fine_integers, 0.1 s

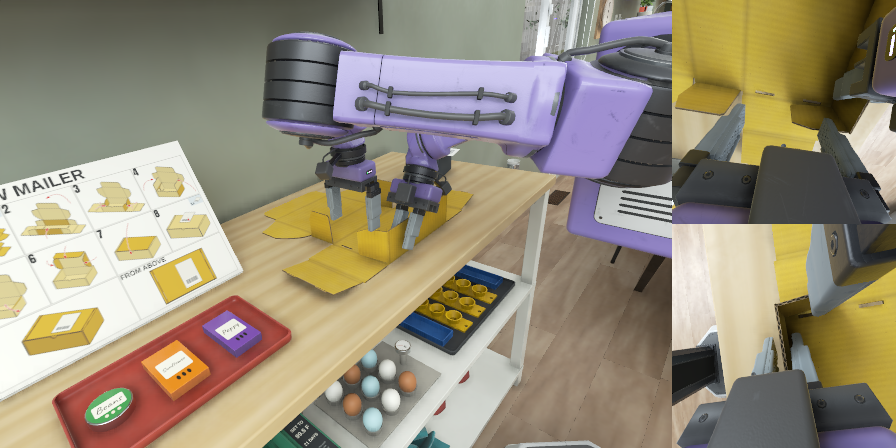R 432 113 35, -3 49 -87, 100 7 0, 21. L 517 160 84, -1 0 -100, -100 -7 1, 92. Base. Camera -9 668 423, 68 -59 -43, -69 -72 -10
43187,11255,3508,-18654,-19931,-4883,2080,51714,16036,8399,22910,-21415,-30,9202,0,0,0

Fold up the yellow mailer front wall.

43279,11292,3446,-18656,-19934,-4880,0,51778,16118,8193,22947,-21446,28,9189,-8,0,2
